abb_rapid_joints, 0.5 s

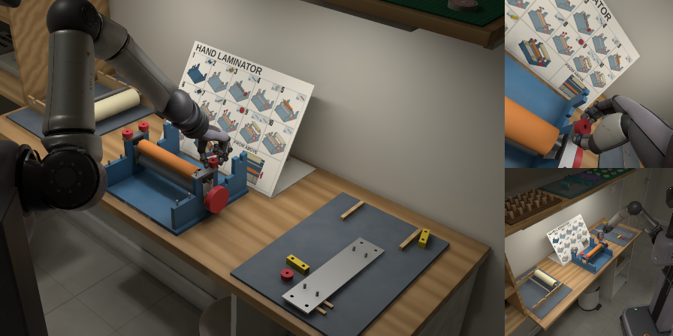R joints 142 -5 -36 120 -66 3 105, 428 -395 1000, 0 0 -100, 52 -86 0, 22, tips 12 21 105, 20 56 105, 5 55 105, -8 36 47. Torso joints 816. Base. Camera -820 -395 1779, 84 -6 -54, -6 -100 2
MoveAbsJ [141.7,-5.0,-35.6,119.7,-66.3,2.6,105.5], vmax, fine, tool0;
g_MoveTo 21.5;
Set_thumb [12.3,21.3,104.9];
Set_index [20.2,55.8,105.3];
Set_middle [5.3,55.1,105.3];
Set_ring [-8.2,35.9,47.0];
Set_torso [816.2];
Set_base [0.0,0.0,0.0];

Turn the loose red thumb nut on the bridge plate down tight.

MoveAbsJ [135.8,2.4,-50.2,114.9,-79.2,48.1,64.0], vmax, fine, tool0;
g_MoveTo 31.3;
Set_thumb [12.5,17.5,105.0];
Set_index [20.1,60.5,106.0];
Set_middle [5.3,61.0,105.4];
Set_ring [-8.2,34.9,50.9];
Set_base [0.1,0.1,0.0];
